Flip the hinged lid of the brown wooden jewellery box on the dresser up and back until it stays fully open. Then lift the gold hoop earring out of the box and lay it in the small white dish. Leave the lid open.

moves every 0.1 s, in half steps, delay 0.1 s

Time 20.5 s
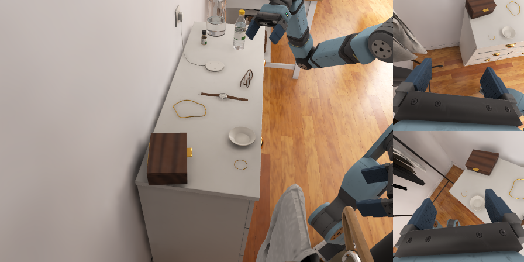C543 R549629501448560439439525575094e616685563 L588648362430564531546508588094e683676294

hold
R498506496
R494516492501500502490
R485532485503502501500
R476552476503504501487
R465572467505504502500
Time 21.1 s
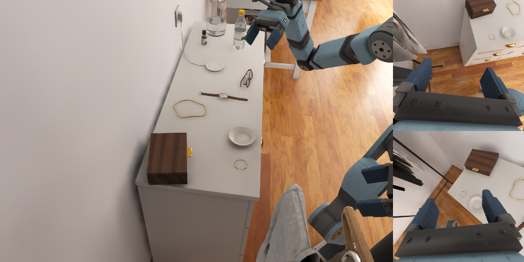C543 R547635498447560440440523576075e618687563 L588648362430564531546508588094e683676294

R457590457506504503488
R453602453506506503500
R452606451506506503487
R452608451507506505500
R450608452509506504487
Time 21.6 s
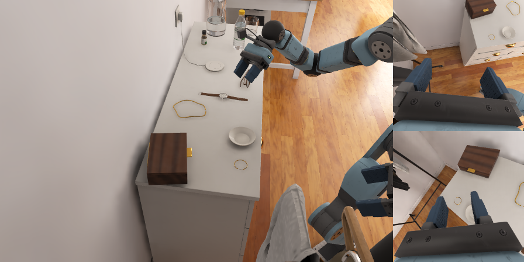C543 R534661486443562446443517580046e623692560 L588648362430564531546508588094e682676294

R449608450508506503500
R449608450506506503488
R452608451507506505500
R452608451507506505480
R451606449506506503500
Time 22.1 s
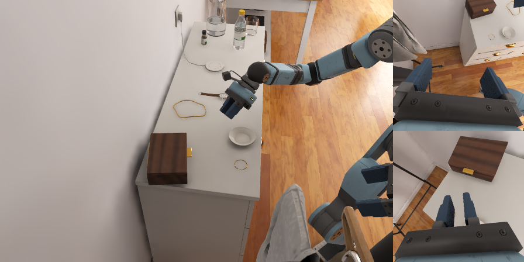C543 R521691472438564454447509584011e622699552 L588648362430564531546508588094e682676294

R452604451506506503500
R454596459506504503500
R457588469506504503500
R459578478506504503500
R464570487504504503500
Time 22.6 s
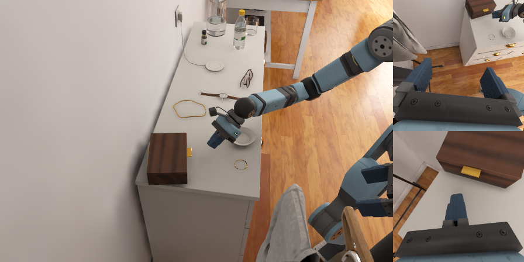C543 R508718461434564461450502587000e618708538 L588648362430564531546508588094e682676294

R470554495
R479536499502502499500
R488518499
hold
hold
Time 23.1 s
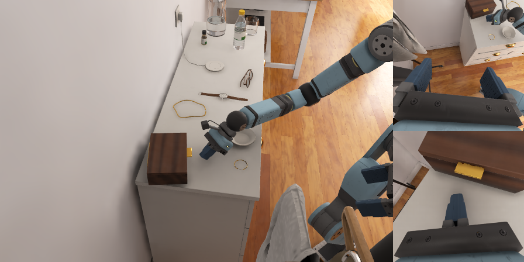C543 R502728459433565463452500588000e616711532 L588648362430564531546508588094e683676294

R498500501
R492502502
R483502502
R470504502501500502500
R462504502
R467504501
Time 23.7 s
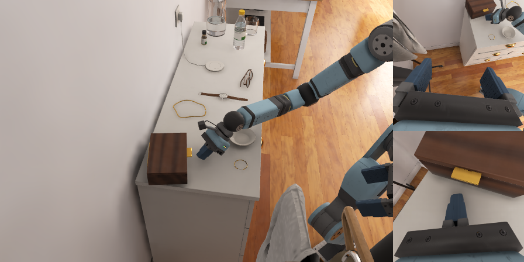C543 R498729460433564463452500588000e613710531 L588648362430564531546508588094e683676294

R477500503
R489490501
R497478499
R500462500
R496448500
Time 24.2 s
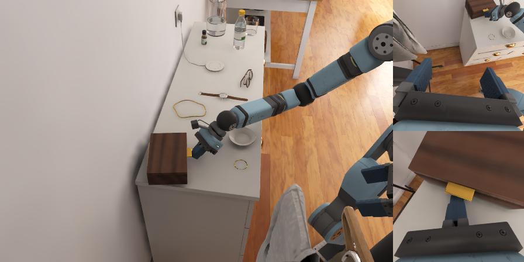C543 R493727460433564463452499588000e609709530 L588648362430564531546508588094e682676294

R488434499
R479426499
R468420499
R457422500
R445426499
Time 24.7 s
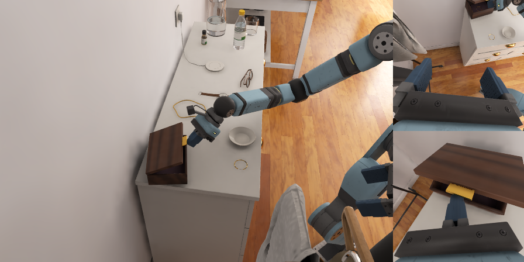C543 R487707460433564463452499588000e597702530 L588648362430564531546508588094e683676294

R436434498
R427444498
R422454498
R420466499
R425478499
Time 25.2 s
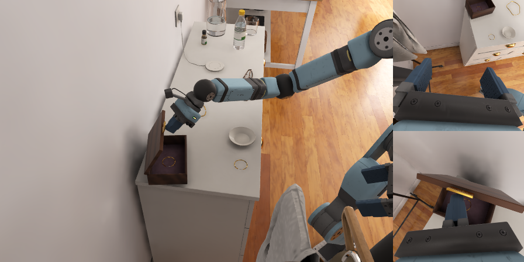C543 R470692459433565463452500588000e583694524 L588648362430564531546508588094e682676294

R434488498
R444496497
R458502497
R467504497
R473504500e488494477
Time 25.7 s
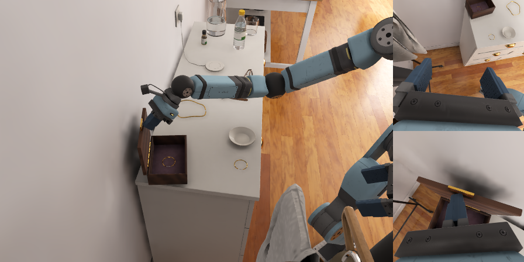C543 R453689459433564463452500588000e572687515 L588648362430564531546508588094e682676294

R479504499
R488502499
hold
hold
R512504501501498497510
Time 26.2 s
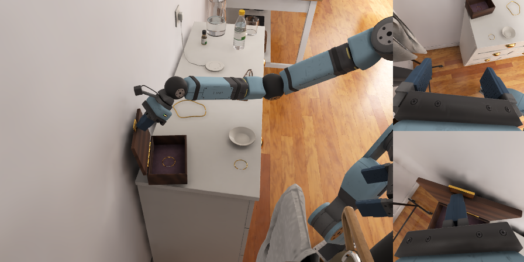C543 R449690459433564463452499588000e569686512 L588648362430564531546508588094e683676294

R527508500503496494517
R543514500507492492500
R555520501510488488514
R551526498512486485500
R540530495513484482524
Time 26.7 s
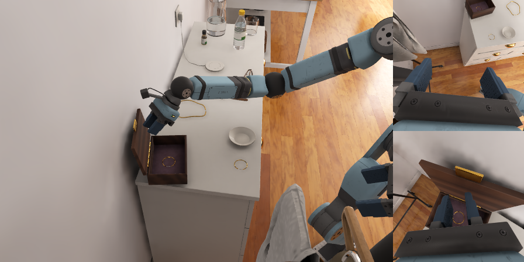C543 R457693459439570463447499585031e573687517 L588648362430564531546508588094e683676294

R538542491517478476500
R540554490521474471515
R530550493519478476500
R516546496514484484500e493500486
R504550495508490489500e496506479
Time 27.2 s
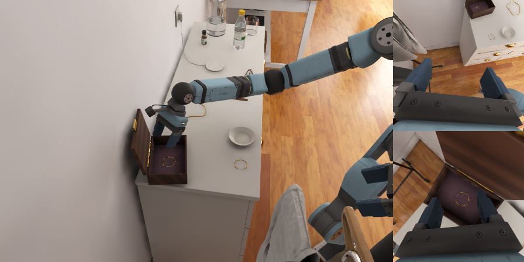C543 R468706457464587467430499571066e571685518 L588648362430564531546508588094e682676294

R498556496505494493500e498508479
R493548499503496496500
R494532501501496497500
R497514499501498497500
hold
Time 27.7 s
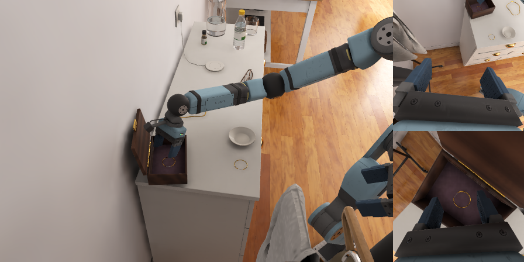C543 R468717456471590468426500567066e571686514 L588648362430564531546508588094e683676294

hold
hold
R499512503
R499526503
R500546500501502502500
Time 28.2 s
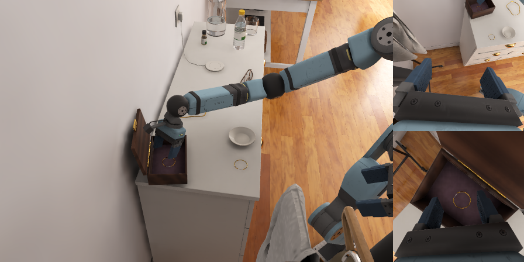C543 R467718456472591468426500568066e571686513 L588648362430564531546508588094e683676294

R500558500
R500554500
R500538500500500500495
R500526500
R500518500
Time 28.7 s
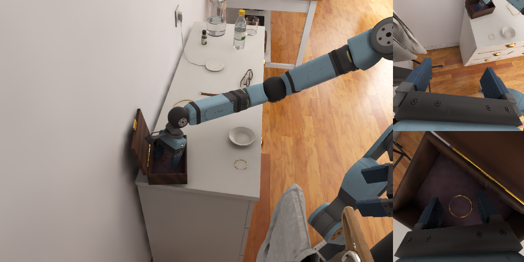C543 R467731457471591469427500568066e572689512 L588648362430564531546508588094e683676294

R500510500500500500495
hold
R498506501500500500495
hold
R499506503502500499495
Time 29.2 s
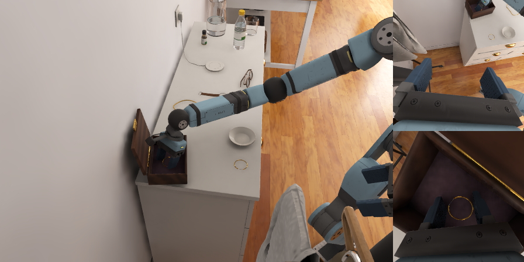C543 R467733456471590469427500568051e572690511 L588648362430564531546508588094e683676294

hold
hold
R500494500
R500482500500500500495
R498456501e497494506
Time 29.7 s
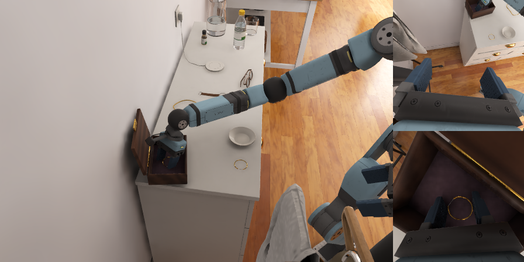C543 R468733457471591469427500568050e572689511 L588648362430564531546508588094e683676294

R501436502e496490509
R508428503
R516434505
R535454515498502501500
R557474527496504505500
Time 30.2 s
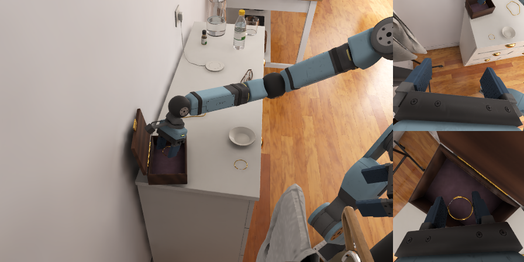C543 R469717457471591469427500568050e572687516 L588648362430564531546508588094e683676294

R580488537496504505500e562522580
R597494544496506505500e576522589
R605500546494506505500e588518594
R608504547492508506500e595512591
R608510547491510509500e607516580
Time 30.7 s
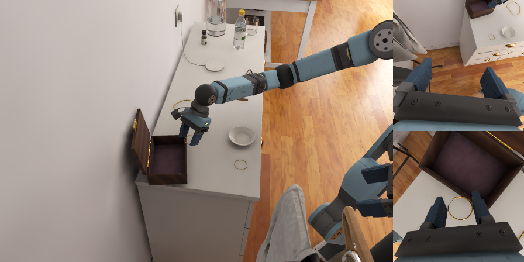C543 R491713467465588467430499572050e589691538 L588648362430564531546508588094e683676294

R606514548490514512500e619520569
R606518548489514513500e631524556
R603520546489514513500
R595522543490514512500
R584522540490514512500
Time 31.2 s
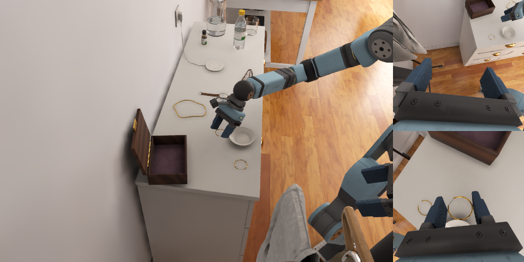C543 R521716480451580464439499580050e622696555 L588648362430564531546508588094e682676294

R569526534493508508500
R557530527497504504500
R539528518
R523520510
hold
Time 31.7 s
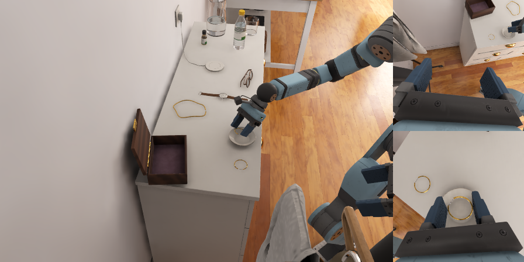C543 R538723488444574464445499584050e648699558 L588648362430564531546508588094e682676294

hold
hold
R502510499498502501500
R502518499
R502522499
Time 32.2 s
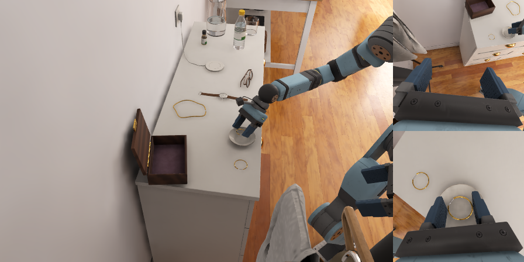C543 R540724489444574464446500584050e650699558 L588648362430564531546508588094e682676294

R501524497
R499522498
R500516500
R500508500
hold
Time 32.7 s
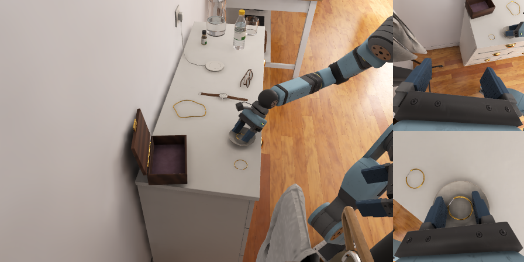C543 R540730488443574464446500584050e652700556 L588648362430564531546508588094e682676294

hold
R500500500499500498510
R500500500499500498506
hold
hold
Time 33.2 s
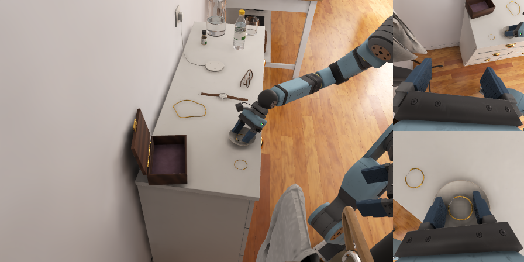C543 R540730488444574463446501584055e652700556 L588648362430564531546508588094e682676294

R500500500
R501490502
R504476503
R507456505
R516440510500500500521
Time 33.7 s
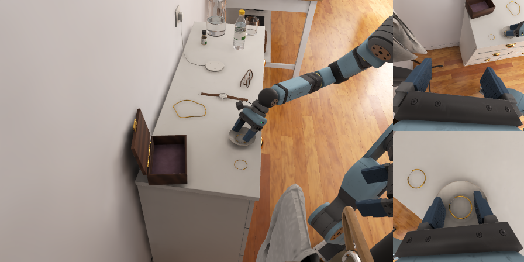C543 R540727489444574463446501584056e652699558 L588648362430564531546508588094e682676294

R533428521
R548426531500500500534
R551432532
R543442527500500500512
R529460521
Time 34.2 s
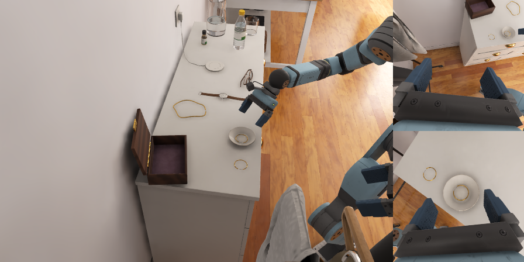C543 R550709495444574463446501584090e659692564 L588648362430564531546508588094e682676294

R517476511
R507490505
hold
R500500500
hold
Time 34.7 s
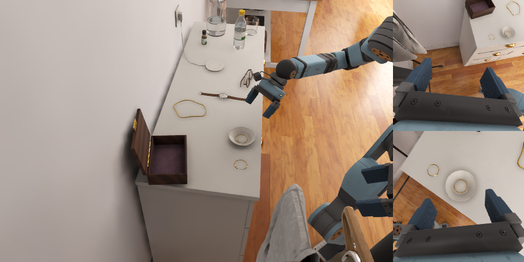C543 R554703498444574463446501584094e664689566 L588648362430564531546508588094e682676294

hold
hold
hold
hold
hold
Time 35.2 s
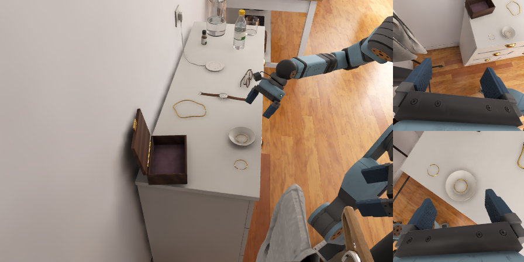C543 R554703498444574463446501584094e664689566 L588648362430564531546508588094e682676294

hold
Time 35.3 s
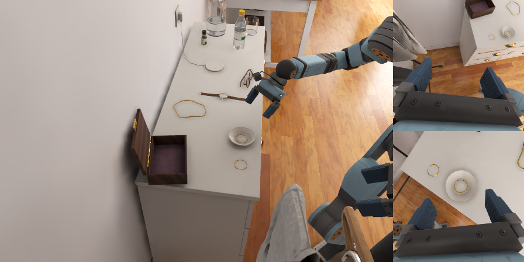C543 R554703498444574463446501584094e664689566 L588648362430564531546508588094e682676294

hold
hold
hold
hold
hold
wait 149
done
